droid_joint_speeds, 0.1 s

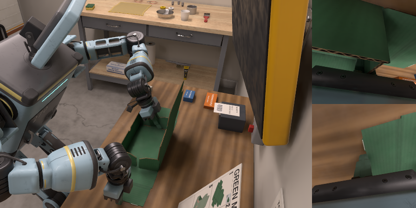R joints 137 43 -114 93 101 -78 46, 553 -263 12, -1 -2 -100, -1 100 -2, 0. L joints 130 35 -106 110 64 -72 82, 575 139 18, 49 0 -87, 0 100 0, 2. Torso joints 343. Base. Camera 803 -721 803, -22 77 -60, 95 30 3

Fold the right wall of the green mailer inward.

[0.09, 0.06, 0.09, 0.01, 0.10, -0.12, -0.02, 1.00, 0.00, 0.00, 0.00, 0.02, 0.00, -0.01, 0.01, 1.00, 0.000, 0.000, 0.001, 0.01]
